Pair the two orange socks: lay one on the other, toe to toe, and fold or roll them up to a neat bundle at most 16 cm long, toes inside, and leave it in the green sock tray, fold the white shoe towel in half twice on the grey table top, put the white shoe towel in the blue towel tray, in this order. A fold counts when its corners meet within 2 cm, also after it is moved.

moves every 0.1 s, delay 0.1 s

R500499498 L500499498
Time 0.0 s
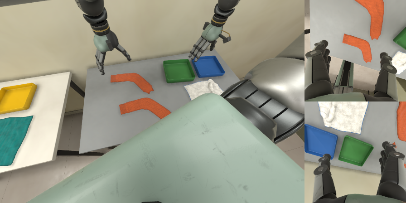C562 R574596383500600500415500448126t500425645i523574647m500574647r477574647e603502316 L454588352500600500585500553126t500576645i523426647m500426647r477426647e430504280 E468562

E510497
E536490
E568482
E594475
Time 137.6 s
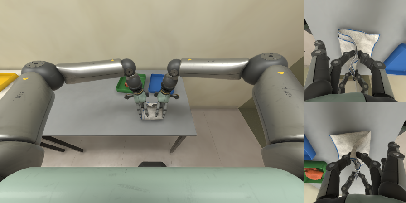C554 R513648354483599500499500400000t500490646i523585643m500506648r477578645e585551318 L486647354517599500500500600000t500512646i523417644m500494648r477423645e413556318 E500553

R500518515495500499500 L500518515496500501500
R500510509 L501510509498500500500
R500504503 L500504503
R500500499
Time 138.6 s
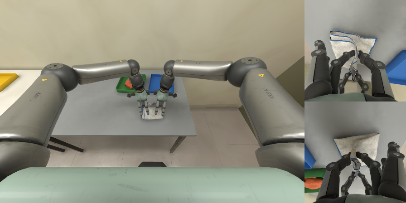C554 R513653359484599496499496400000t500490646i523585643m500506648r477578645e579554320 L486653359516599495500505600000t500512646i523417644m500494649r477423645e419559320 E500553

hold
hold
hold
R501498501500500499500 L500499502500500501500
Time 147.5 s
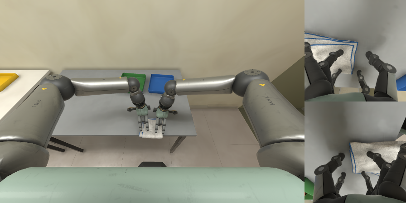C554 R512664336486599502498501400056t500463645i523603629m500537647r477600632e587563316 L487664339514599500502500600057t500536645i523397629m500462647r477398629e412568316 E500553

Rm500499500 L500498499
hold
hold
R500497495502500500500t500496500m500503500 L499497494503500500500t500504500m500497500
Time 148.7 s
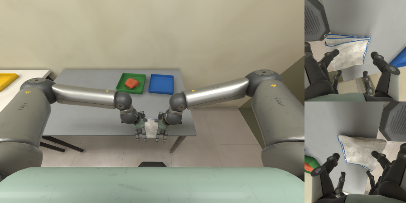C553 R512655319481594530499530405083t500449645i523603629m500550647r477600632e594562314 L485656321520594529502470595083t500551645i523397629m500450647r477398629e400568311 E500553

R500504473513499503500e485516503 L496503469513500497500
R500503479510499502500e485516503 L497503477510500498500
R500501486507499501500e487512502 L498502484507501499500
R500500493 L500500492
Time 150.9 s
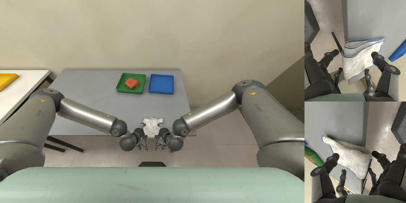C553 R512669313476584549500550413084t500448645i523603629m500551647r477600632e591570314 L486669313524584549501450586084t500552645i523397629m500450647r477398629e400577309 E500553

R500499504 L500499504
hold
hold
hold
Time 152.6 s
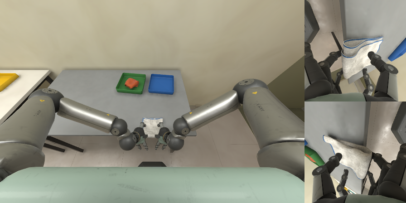C553 R512666311476584549500550413063t500457645i523603629m500537647r477599632e591571314 L486667311524584549501450586058t500541645i523397629m500465647r477398629e400578308 E500553

R500497497t500504500m500495500 L500497497t500495500m500505500
R500497496t500505500m500494500 L500497497t500495500m500505500
R500497496t500505500m500494500 L500497497t500495500m500506500
R500498497t500505499m500494499 L500498497t500495500m500506500
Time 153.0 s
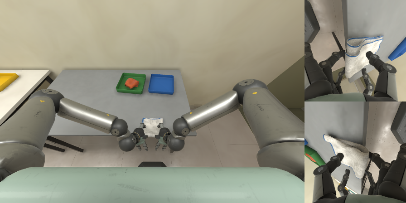C553 R512666310476584548500550413052t500462645i523603629m500531647r477599632e591572313 L486666310524584548501450587048t500536645i523397629m500471647r477398629e400578308 E500553

R500499496t500505499m500494499 L501499496t500495500m500506500
R500500496t500505500m500494500 L501500496t500494500m500506500
R500501496t500505500 L500501496t500494500m500506500
R500501496t500505500m500495500 L500501496t500494500m500506500
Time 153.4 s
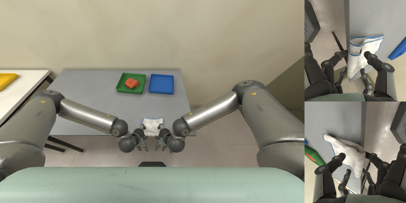C553 R512665309476584549500550413041t500466645i523603629m500525646r477599632e591572313 L486666309524584549501450586037t500531645i523397629m500477647r477398629e400579308 E500553

R500501496t500505500m500495500 L500501496t500494500m500506500
R500501496t500505500m500495500 L500501496t500494500m500506500
R500501496t500505500m500495500 L500501496t500494500m500506500
R499501497t500505500m500495500 L501501497t500494500m500506500
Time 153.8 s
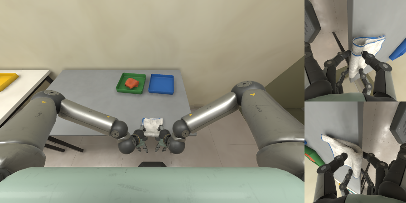C553 R512666308476584548500550413029t500472645i523603629m500519647r477599632e591573313 L486666308524584549501450587022t500524645i523397629m500484647r477398629e401579308 E500553

R499500497t500505500m500495500 L501501497t500494500m500506500
R500500497t500505500m500495500 L500501497t500494500m500506500
R500500497t500505500m500495500 L500500497t500494500m500506500
Rt500505500m500494500 Lt500494500m500506500
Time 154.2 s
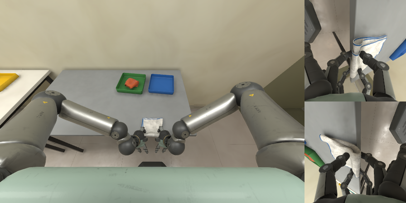C553 R512667307476584549500550413018t500478645i523603629m500514647r477599632e590574313 L486667307524584549501450587008t500517645i523397629m500491647r477398629e401580308 E500553

Rt500505500m500494500 L500499498t500494499m500507499
Rt500505500m500494500 Lt500494499m500506499
Rt500505500m500494500 Lt500494499
Rt500505500m500494500 Lt500498499m500503498
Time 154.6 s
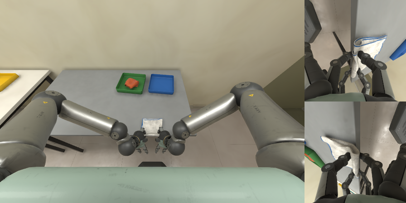C553 R512667307476584549500550413008t500482645i523603629m500508647r477599632e590574313 L486667306524584549501450587001t500514646i523397629m500495648r477398629e401580308 E500553

Rt500505500m500494499 Lt500493497i500502502m500511495r500501501
Rt500505500m500495499 Lt500488495i500505504m500518491r500506505
Rt500506500 Lt500485493i500506505m500523488
Rt500507499 Li500506505r500506505
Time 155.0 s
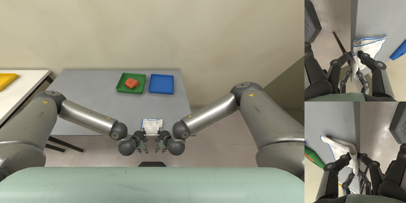C553 R512667307476584549500550413001t500486646i523603629m500505648r477599632e590574313 L486667306524584549501450587000t500513646i523400631m500495647r477401632e401580308 E500553

Rt500505498m500493497 Li500506505r500506505
Rt500510496i500496503m500484493r500501499 Li500507505r500507505
Rt500514493i500494505m500477488r500498502 Li500507504r500507505
Rt500516493i500494505m500475487r500495504 Li500507504r500506504
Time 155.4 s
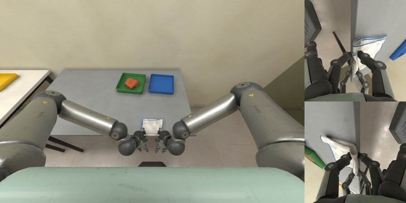C553 R512667307476584549500550413000t500487646i523601631m500505648r477598633e590574313 L486667306524584549501450587000t500513645i523408637m500495647r477408638e401580308 E500553

Ri500494505r500494504 Li500507504r500506504
R500495501i500494505m500476487r500494504 L501496501i500507504r500505503
R500490504i500493505r500494504 L501490504i500507504
R500481510498500499500i500493504r500493504 L500482510498499500500i500506503
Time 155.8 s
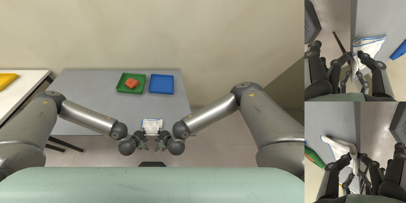C553 R512666307476584549500550413000t500487646i523595636m500505648r477592638e590574313 L487667307524584549501450586000t500513645i523415641m500495647r477414642e401580308 E500553

R500473517496499499500i500493504r500493504 L500474517496498500500i500505503r500502501e504492506
R501465526495499498500i500493504 L499467525494497500500
R501461531493498498500i500493504r500495503 L500463530493497501500i500502501r500502501
R501461534491498497500i500493504r500495502 L501462532491497502500e504457515
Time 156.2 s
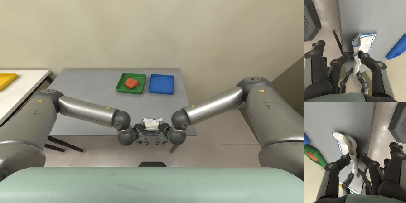C553 R512654316477587543502544410000t500487646i523585642m500505648r477584642e594561314 L486654316524587543498456590000t500513645i523422645m500495647r477417643e401572311 E500553

R502462535491498497500i500494503 L502463533491497502500r500502501e504451513
R503463537490498497500 L503463535490497501500e501454508
R504466538490497497500r500498501 L504465535490497501500e504456506
R505469541489497498500 L505468538489496501500r500501500e510463506
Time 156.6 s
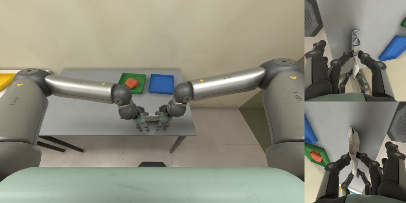C553 R513639330479593531506532406000t500487646i523579645m500505648r477579644e597549314 L487640328521592533495467594000t500513645i523422645m500495647r477418644e402557314 E500553

R507473542489497498500 L507472540489496501500e514475506
R509477544489497497500 L510477542488496501500r500501500e521480508
R509480546489497497500 L511480543488496501500r500503501e531476510
R509484543489498497500 L510483540489496501500e535473509
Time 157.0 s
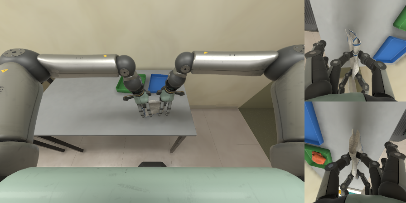C553 R516627348481597514511516402000t500487646i523578645m500505648r477578645e596541313 L490628346518597518490484598000t500513645i523422645m500495647r477419644e408544317 E500553

R508487538491498497500e468481509 L509485535491497501500e535477507
R505490527494499498500e472483506 L506489525493498501500e528490506
R503491517497499499500e480490504 L504492516496498500500e520496504
R502496507 L502496507
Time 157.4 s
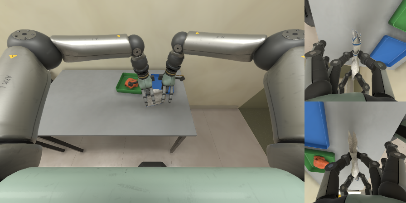C554 R519622364484599500514502401000t500487646i523578645m500505649r477578645e584533316 L494622361516599504485498599000t500513645i523422645m500495647r477422645e422535319 E500553

hold
L500499498500500500500
hold
hold
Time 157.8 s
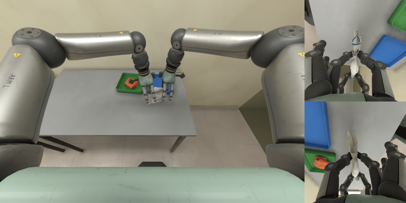C554 R520621366485599498515501401000t500487646i523578645m500505649r477578645e582532317 L495621363516599503484500599000t500513645i523422645m500495647r477422645e424534320 E500553

hold
hold
L499500499
hold
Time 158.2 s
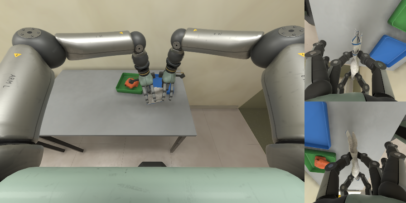C554 R520621366485599498515501401000t500487646i523578645m500505649r477578645e583532317 L495621363516599503484500599000t500513645i523422645m500495647r477422645e424534320 E500553

R500499499499500500500
hold
hold
hold
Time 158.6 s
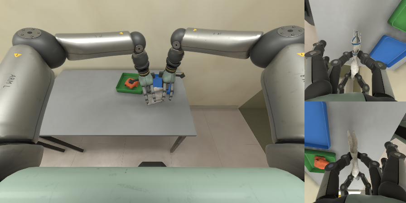C554 R520621367485599498515500401000t500487646i523578645m500505649r477578645e582532317 L495621363516599503484500599000t500513645i523422645m500495647r477422645e424534320 E500553

L500499498 B504502498
B511505494
B519509490
B526512487
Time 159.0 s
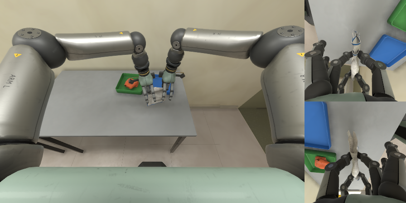C553 R520620367485599498515500401000t500487646i523578645m500505649r477578645e582533318 L495621363516599503484499599000t500513645i523422645m500495647r477422645e424534321 E500553

B532514485
B538516482
B542518479
B546520477
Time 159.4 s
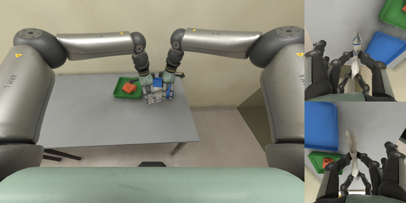C553 R520621367485599498515500401000t500487646i523578645m500505649r477578645e582533319 L495621363516599503484500599000t500513645i523422645m500495647r477422645e424534323 E500553

B548521476
B550522475
B551522474
B550522475
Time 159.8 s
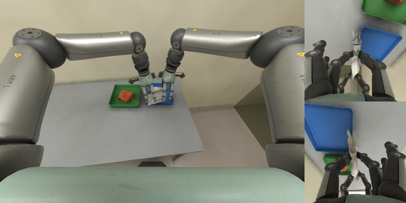C553 R520621367485599498515500401000t500487646i523578645m500505649r477578645e582532317 L495621363516599503484500599000t500513645i523422645m500495647r477422645e424534320 E500553

B548521476
B545520477
B542518478
B537516481
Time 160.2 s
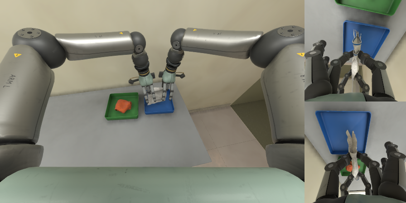C554 R520621366485599498515500401000t500487646i523578645m500505649r477578645e582532318 L495621363516599503484500599000t500513645i523422645m500495647r477422645e424534322 E500553

B531514485
B525512488
B518508490
B511505494
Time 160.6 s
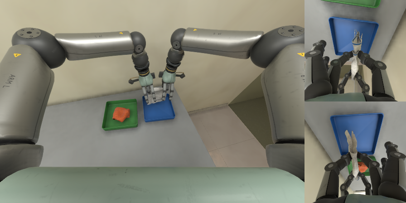C554 R520621366485599497515500401000t500487646i523578645m500505649r477578645e583532316 L495621362516599503484500599000t500513645i523422645m500495647r477422645e424534320 E500553

hold
hold
B500500500
hold
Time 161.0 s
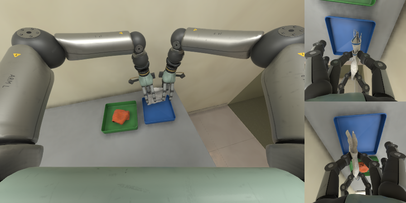C554 R520621366485599498515500401000t500487646i523578645m500505649r477578645e582532317 L495621363516599503484500599000t500513645i523422645m500495647r477422645e424534320 E500553

hold
hold
hold
hold
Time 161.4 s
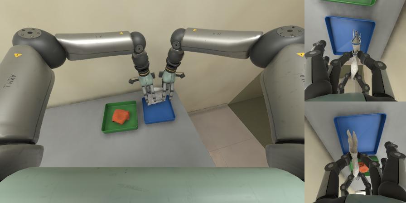C554 R520621367485599497515500401000t500487646i523578645m500505649r477578645e582532317 L495621363516599503484500599000t500513645i523422645m500495647r477422645e424534319 E500553

hold
hold
hold
hold
